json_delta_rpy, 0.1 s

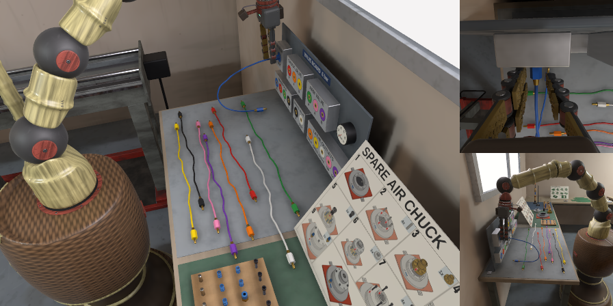R 779 162 974, 9 5 -99, -18 -98 -7, 27. Base. Camera 256 -801 1506, 24 71 -66, 91 -40 -9

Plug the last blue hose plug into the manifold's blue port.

{"arm": {"position": {"x": -0.7, "y": 0.1, "z": 1.2}}}
